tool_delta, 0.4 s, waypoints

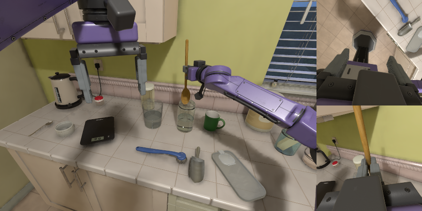R 130 196 662, -32 12 94, 95 -1 32, 10. L -85 127 274, 0 100 0, 95 0 33, 94. Head -19 30. Camera 558, 0 51 86, 100 0 0

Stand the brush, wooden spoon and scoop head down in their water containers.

R504531524496504501491 L500500500500500500500
